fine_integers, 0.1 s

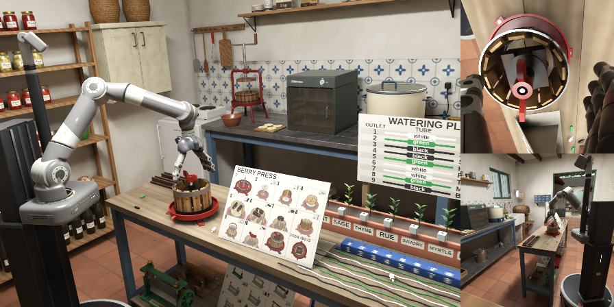R 555 303 195, 0 1 -100, 61 79 1, 152, tips 0 -92 176, 30 90 178, 0 90 178, -30 91 178. Base. Camera 1148 -1281 799, -24 92 -30, 97 23 -8
55492,30261,19544,10210,29704,119,15230,0,-9248,17584,3034,9029,17795,0,9046,17805,-3034,9059,17804,0,0,0

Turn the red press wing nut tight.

55962,33529,19727,10218,29709,106,15230,0,-9251,17588,3034,9044,17785,0,8987,17766,-3034,9071,17794,0,4,-1
